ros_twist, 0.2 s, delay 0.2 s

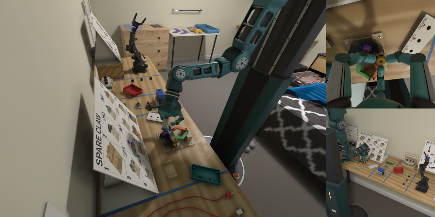R 460 -14 58, -1 0 -100, -74 -67 1, 23, tips 0 -21 136, 18 10 136, -15 9 136. Base. Camera 724 394 565, -38 -67 -64, -89 46 5

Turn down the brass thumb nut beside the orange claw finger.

twist: {linear: {x: -0.002, y: -0.002, z: -0.001}, angular: {x: 0.05, y: -0.03, z: 1.97}}
gripper: {position: 0.024}
thumb: {thumb_x: 0.000, thumb_y: 0.000, thumb_z: 0.000}
index: {index_x: 0.000, index_y: 0.000, index_z: 0.000}
middle: {middle_x: 0.000, middle_y: 0.000, middle_z: 0.000}
cmd_vel: {linear: {x: 0.000, y: 0.000}, angular: {z: 0.00}}
